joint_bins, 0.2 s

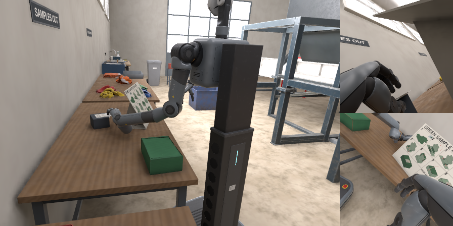R joints 65 61 -84 107 98 -45 -32, 495 -111 155, -10 -13 -99, 10 98 -14, 82, tips 17 -3 124, 28 96 125, 6 96 125, -17 97 121. L joints -1 3 43 73 127 -42 -121, 550 465 82, 88 10 -46, -44 -14 -89, 28, tips 17 -25 124, 26 -69 125, 6 -69 124, -15 -69 121. Torso joints 790. Base. Camera -876 816 563, 83 -47 -30, -48 -88 4

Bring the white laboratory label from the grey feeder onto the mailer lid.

128 128 128 128 128 128 128 218 128 128 128 128 128 128 128 128 128 128 128 128 135 130 130 120 127 128 126 69 128 126 128 128 129 128 128 128 128 128 130 128 128 128 128 128
